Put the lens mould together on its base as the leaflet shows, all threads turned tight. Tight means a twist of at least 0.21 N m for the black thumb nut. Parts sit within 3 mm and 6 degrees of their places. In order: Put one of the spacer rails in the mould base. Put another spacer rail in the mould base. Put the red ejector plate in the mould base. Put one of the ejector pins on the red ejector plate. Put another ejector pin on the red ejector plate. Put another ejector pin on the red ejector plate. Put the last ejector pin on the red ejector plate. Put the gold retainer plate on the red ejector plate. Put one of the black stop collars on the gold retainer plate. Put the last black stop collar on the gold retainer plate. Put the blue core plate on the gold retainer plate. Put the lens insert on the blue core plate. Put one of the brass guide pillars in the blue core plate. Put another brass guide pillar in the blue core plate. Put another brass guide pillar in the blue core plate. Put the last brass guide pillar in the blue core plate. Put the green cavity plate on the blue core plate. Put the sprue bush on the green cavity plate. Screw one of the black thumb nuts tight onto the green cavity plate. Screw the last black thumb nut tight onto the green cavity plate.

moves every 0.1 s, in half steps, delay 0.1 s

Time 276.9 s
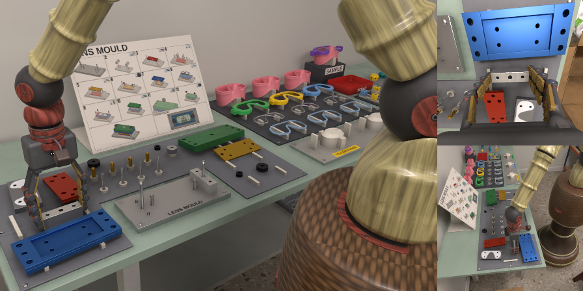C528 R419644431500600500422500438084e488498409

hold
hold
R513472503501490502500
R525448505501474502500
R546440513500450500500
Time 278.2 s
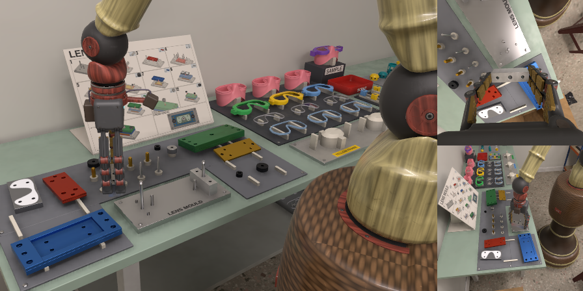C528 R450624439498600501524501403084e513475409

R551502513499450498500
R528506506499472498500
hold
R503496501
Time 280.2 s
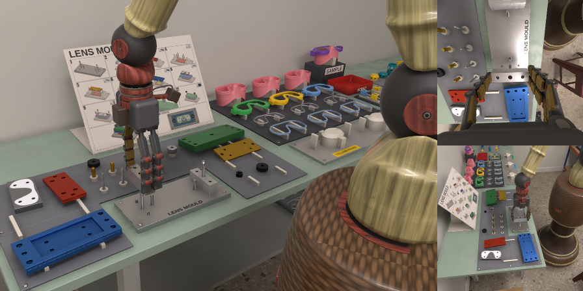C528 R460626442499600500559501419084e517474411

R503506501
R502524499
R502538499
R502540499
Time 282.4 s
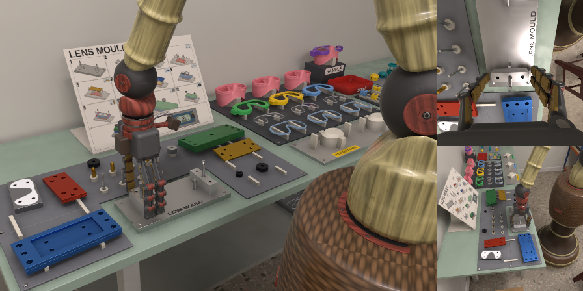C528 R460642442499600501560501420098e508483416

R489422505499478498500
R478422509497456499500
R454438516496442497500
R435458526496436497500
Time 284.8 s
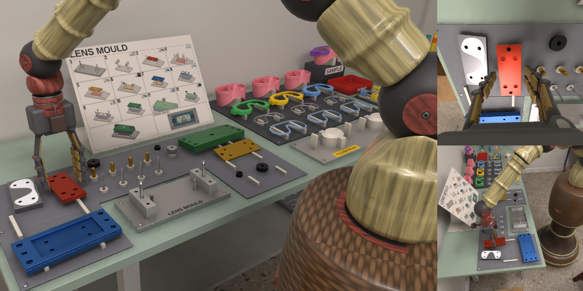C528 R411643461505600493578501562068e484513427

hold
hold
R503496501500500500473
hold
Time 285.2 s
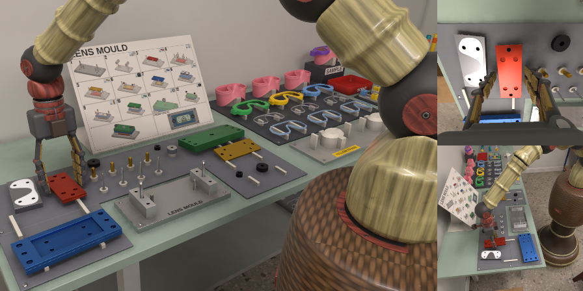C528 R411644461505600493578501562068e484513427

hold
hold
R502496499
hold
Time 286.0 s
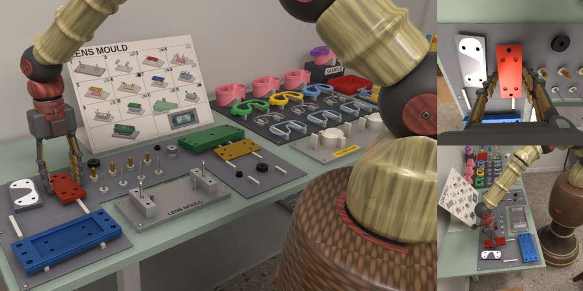C528 R411644461505600493578501562056e484514427

hold
hold
hold
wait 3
R514472497500512500500
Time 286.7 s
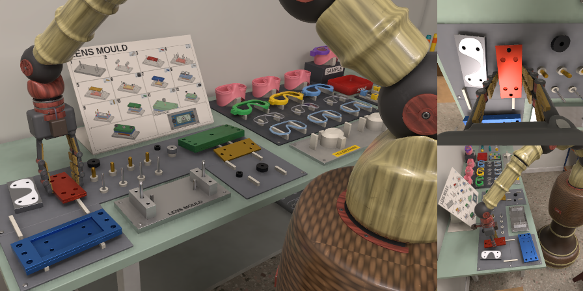C528 R411644461505600493578501562055e484514427

R531448496500528500500
R555432495502546499500
R581436491503560496500
R591450490503566496500
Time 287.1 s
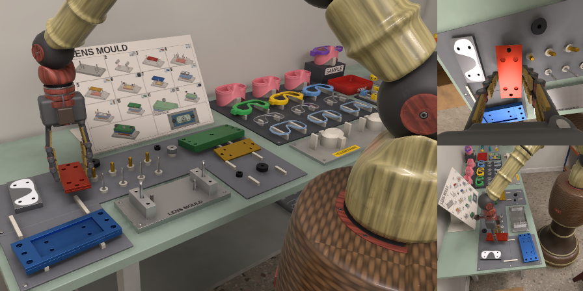C528 R419634460503600493592500540055e489503425

R596464490503566496500
R598472491503566496500
R598472491503566496500
R600472490503566496500
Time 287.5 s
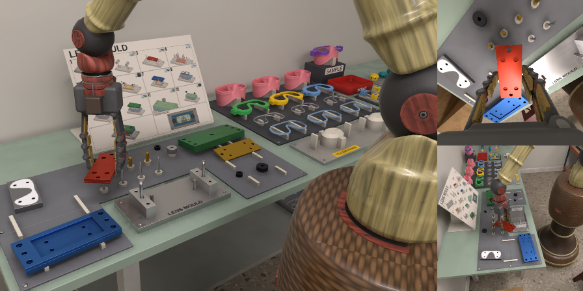C528 R440627458501600494600499490055e503487423

R602474490503566496500
R602480490505566497500
R600486490505564497500
R598494490505562497500
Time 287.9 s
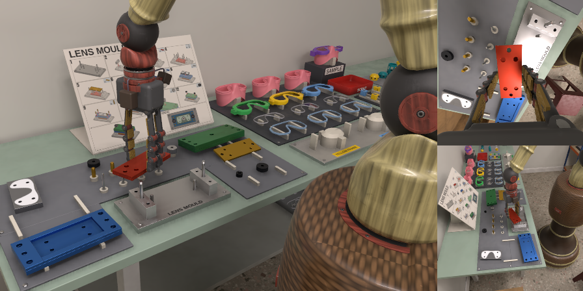C528 R462623456499600497582499443055e517476419

R588504492505556497500
R555530495504534498500
R521550498502512499500
R504552498499502498500
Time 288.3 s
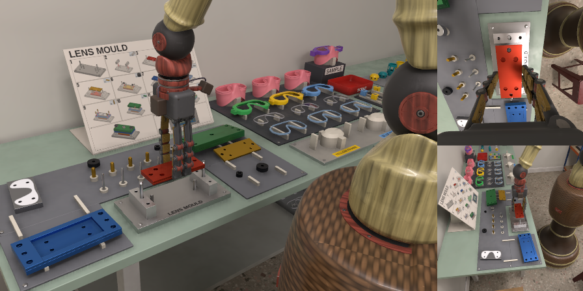C528 R478628455499600500559501420055e525471417

R498536501
R504516498
hold
hold
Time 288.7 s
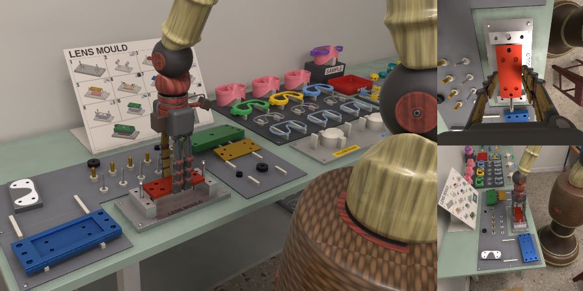C528 R477635455500600500559500419055e521477421

hold
hold
hold
R499496498
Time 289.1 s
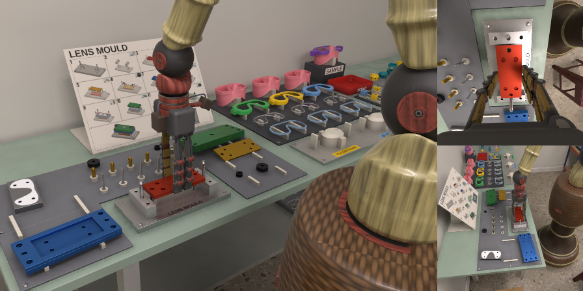C528 R477635455500600500559500419055e521477421

R499496498
hold
hold
R502502499
R502510499
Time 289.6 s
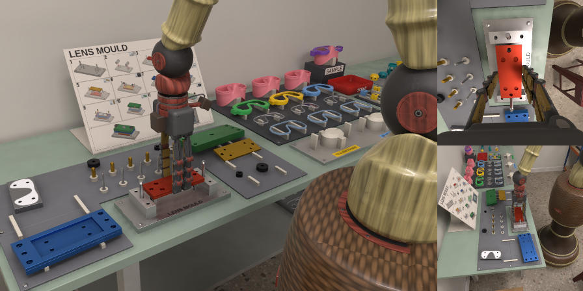C528 R477636455500600500559500419055e521477421

R502520499
R500526500
R500528500
R502524499
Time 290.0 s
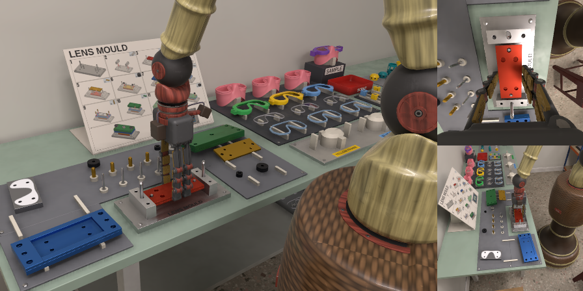C528 R477641455500600500559500419055e518480423

R502512499
hold
hold
R502500499500500500513
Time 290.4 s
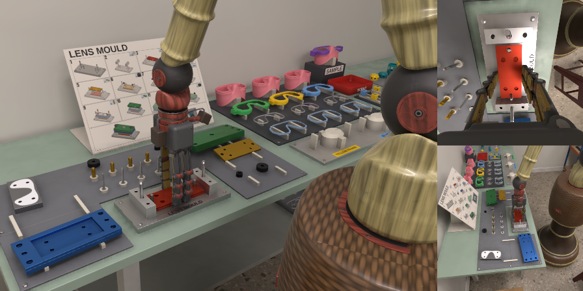C528 R477644455500600500559500419055e517482424

hold
hold
hold
hold
hold
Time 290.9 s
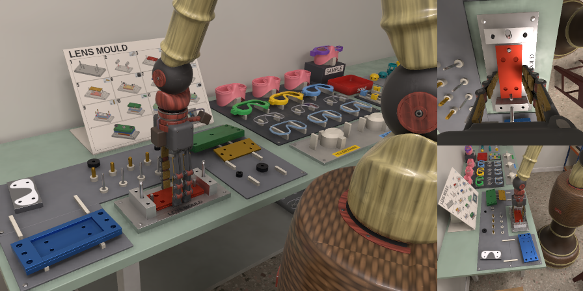C528 R477644455500600500559500419060e517482424

hold
hold
hold
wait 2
R494470501500514500500
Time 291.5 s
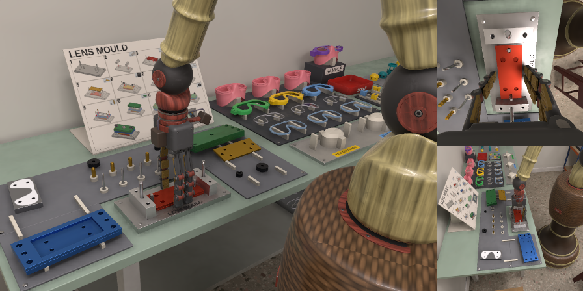C528 R477644455500600500559500419068e516483424

R483442502500530500460
R465424506500552500460
R451426509500572500460
R433442513500582500500
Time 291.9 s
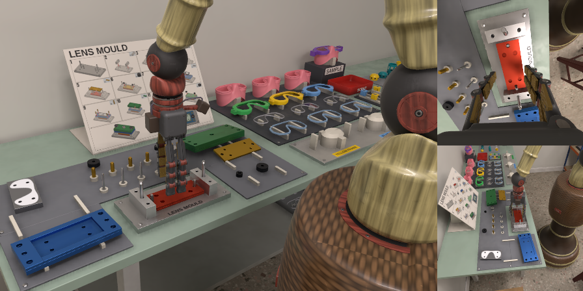C528 R473634456500600500540500408068e519477421

R419462516500584500500
R412486517500582500460
R411504518500582500462
R412514517501584502500
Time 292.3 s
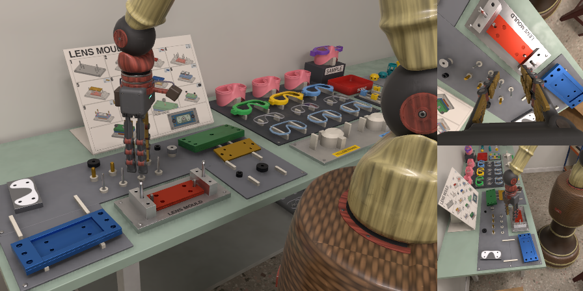C528 R456626459500600500479500402047e514478420

R414514516501582502500
R428514513501568502500
R445516510501552502500
R471508505501530502500
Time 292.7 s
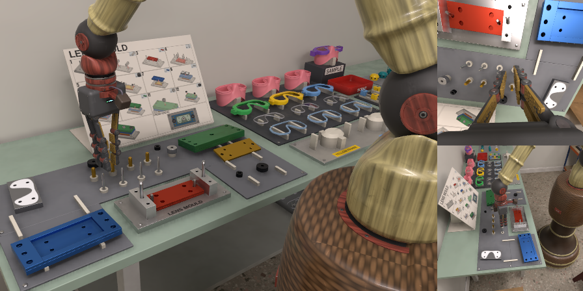C528 R437629462501600500428501431018e503488423

R494500501
hold
hold
hold
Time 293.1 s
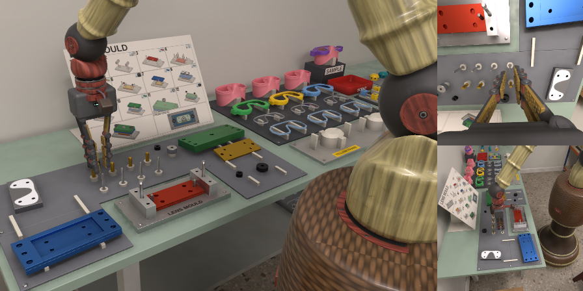C528 R433631463501600500419501441018e500491423

hold
R500514500
R502528499
R504534498
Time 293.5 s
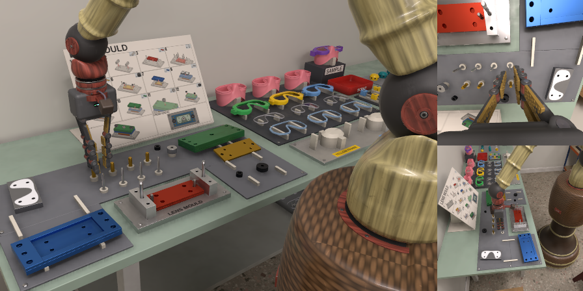C528 R433632463500600500420500441018e500492424

R503526501501500502500
R503512501
hold
hold
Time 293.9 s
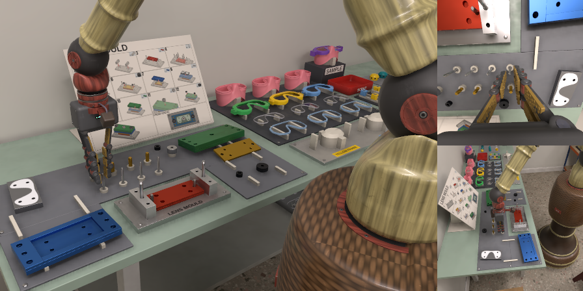C528 R433638463500600500420500441018e498495425

R502496499498500501482
hold
R502498499500500500500
hold
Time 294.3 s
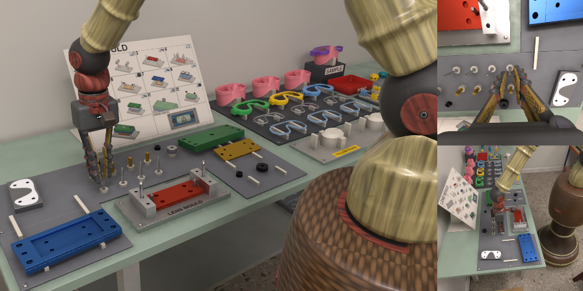C528 R433638463500600500420499441018e498495425

hold
hold
hold
hold
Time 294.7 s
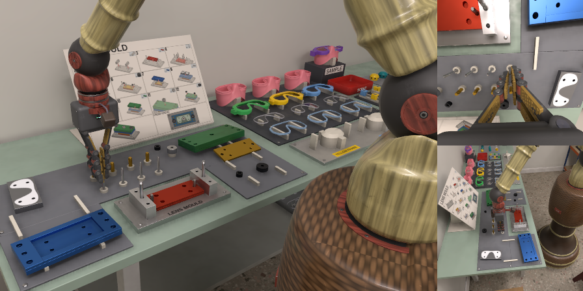C528 R433638463500600500420500440005e498495425

hold
hold
hold
hold
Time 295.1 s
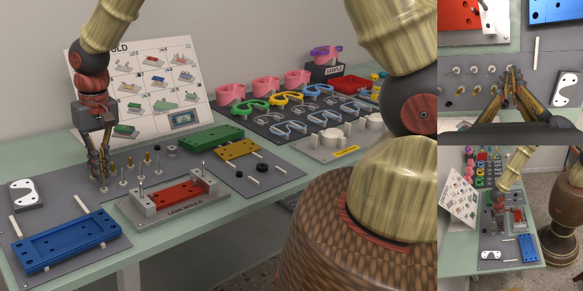C528 R433638463500600500420500440004e498495425

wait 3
R504496500
hold
R502496499
hold
R502492499
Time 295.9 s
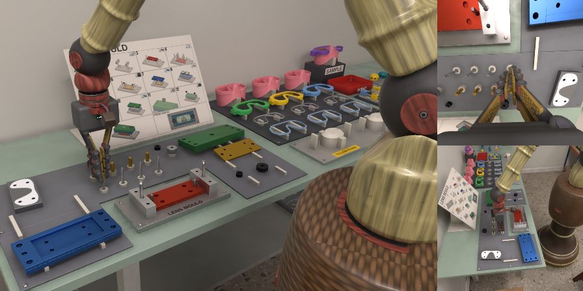C528 R433638463500600500420500441004e498495425

R504470498
R510448497
R528440488
R547448481
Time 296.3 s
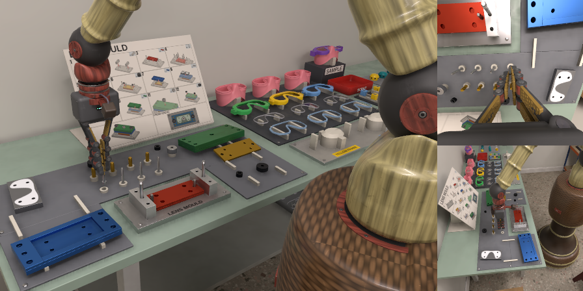C528 R435631463499600500420500440004e500491424

R557460476
R563472473
R566478472
R567478473
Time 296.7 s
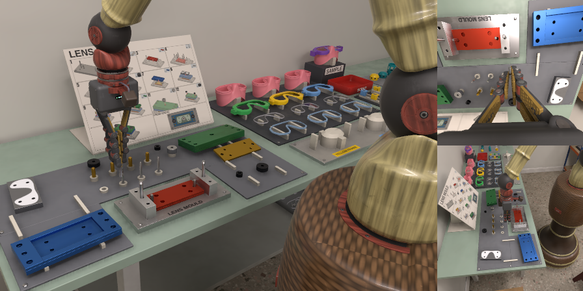C528 R448624457499600500420499441004e510481419

R569480472
R568486471
R568494471
R564504472
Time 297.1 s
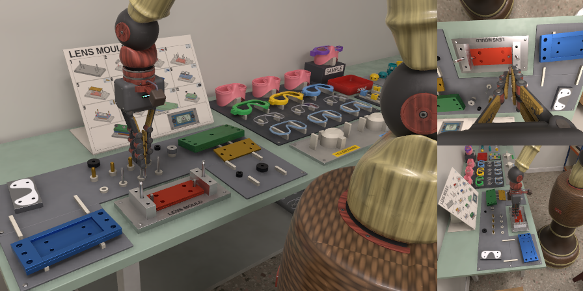C528 R462621451499600500420499441004e519473415

R547528481
R526548489
R512554496
R502538499
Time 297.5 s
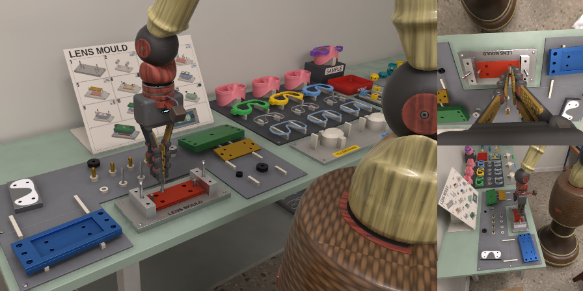C528 R471629447500600500420500441004e521473414

R504518498
R504502498
hold
hold
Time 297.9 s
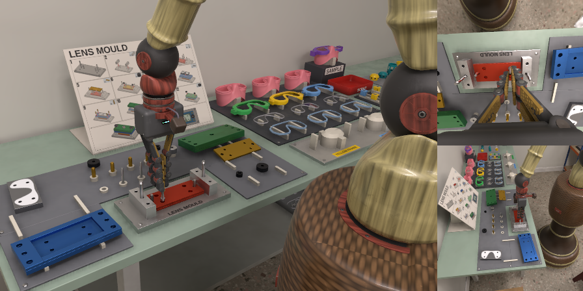C528 R471633447500600500420500441004e519476416

R500502500
R500508500
R502510499
R502508499
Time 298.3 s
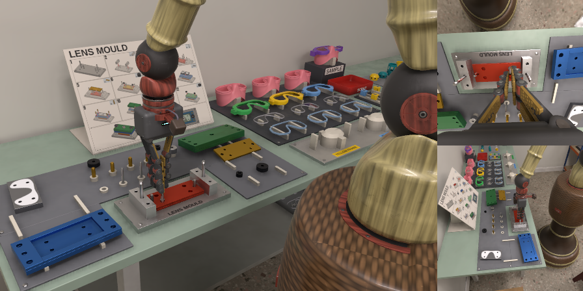C528 R470634448500600500420500441004e518477416

hold
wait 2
R502498499500500500512
hold
hold
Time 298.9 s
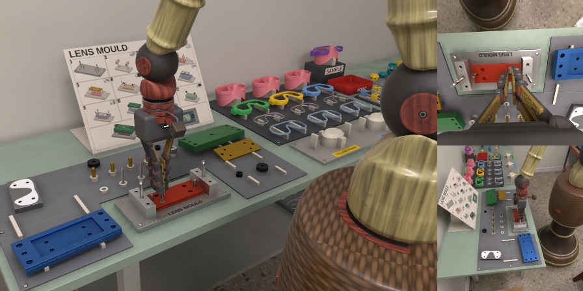C528 R470635447500600500420500441004e517478417

hold
Re487494511
R503496501
hold
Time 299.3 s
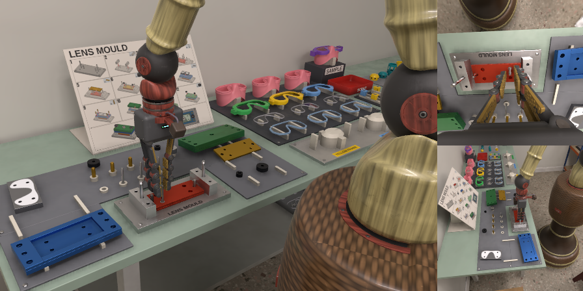C528 R470635447500600500420500441018e517477417

hold
hold
R500474500
R494454505
R469460527
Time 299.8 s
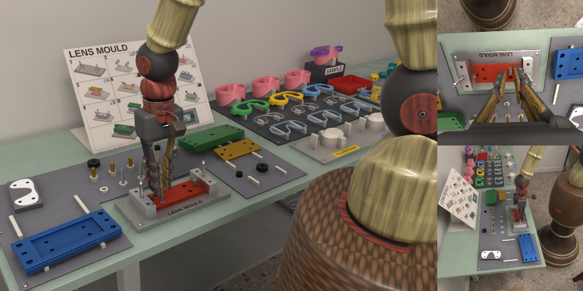C528 R470634448500600500420500441018e518476417

R445484547
R430498562
R430502562
R434500560
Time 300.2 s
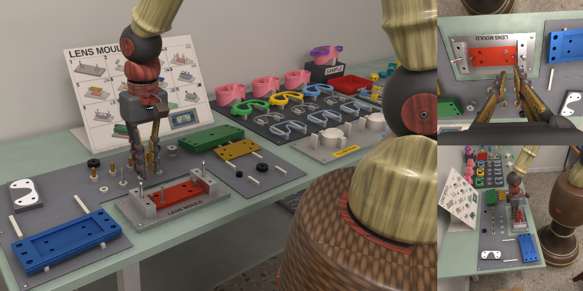C528 R460629457500600500420500440018e514478420

R440498554
R451502545
R464506531
R481504516
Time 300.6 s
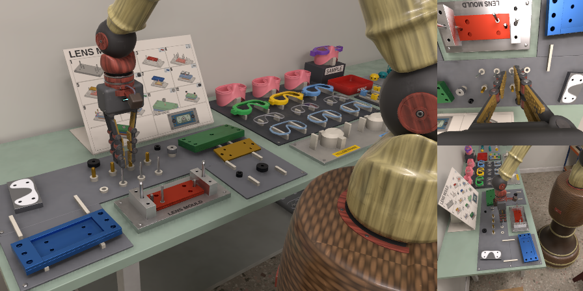C528 R446630469500600499420500441018e507486426

hold
hold
hold
R501514497
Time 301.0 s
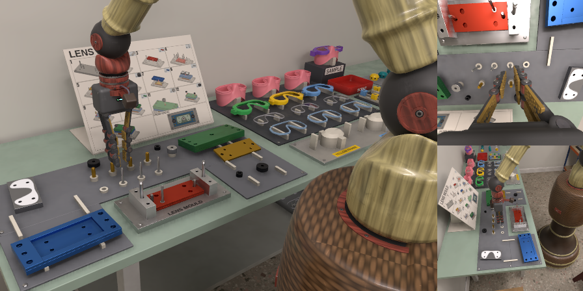C528 R444631471500600500420500441018e505488428

R501530497
R502534499
R502526499
R504512498501500502500
